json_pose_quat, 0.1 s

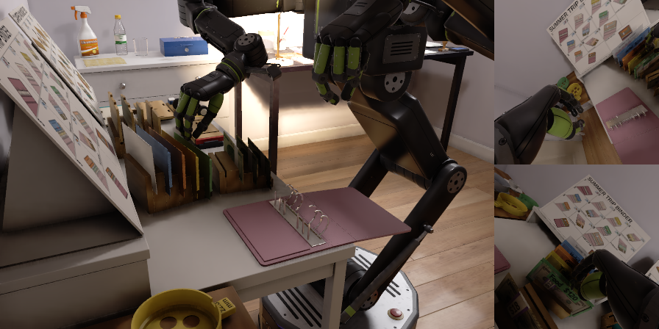R 488 64 124, 35 3 -94, 89 29 34, 5, tips 17 43 122, 20 64 127, 3 62 126, -10 40 66, -21 39 59. L 366 372 265, 0 0 -100, -100 0 0, 11, tips 15 -34 124, 24 -60 125, 6 -61 125, -10 -40 66, -22 -39 59. Base. Camera 752 850 418, -40 -82 -41, -90 44 0
{"right": {"position": [0.488, 0.064, 0.124], "rotation": [0.136, 0.584, 0.792, 0.118], "gripper": 0.005, "thumb": [0.017, 0.043, 0.122], "index": [0.020, 0.064, 0.127], "middle": [0.003, 0.062, 0.126], "ring": [-0.010, 0.040, 0.066], "little": [-0.021, 0.039, 0.059]}, "left": {"position": [0.366, 0.372, 0.265], "rotation": [0.002, 0.707, -0.707, 0.000], "gripper": 0.011, "thumb": [0.015, -0.034, 0.124], "index": [0.024, -0.060, 0.125], "middle": [0.006, -0.061, 0.125], "ring": [-0.010, -0.040, 0.066], "little": [-0.022, -0.039, 0.059]}, "base": [0.000, 0.000, 0.000]}

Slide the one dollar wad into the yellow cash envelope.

{"right": {"position": [0.476, 0.066, 0.144], "rotation": [0.125, 0.611, 0.774, 0.110], "gripper": 0.008, "thumb": [0.016, 0.037, 0.124], "index": [0.022, 0.062, 0.126], "middle": [0.004, 0.060, 0.126]}, "left": {"middle": [0.006, -0.060, 0.125], "little": [-0.021, -0.039, 0.060]}}
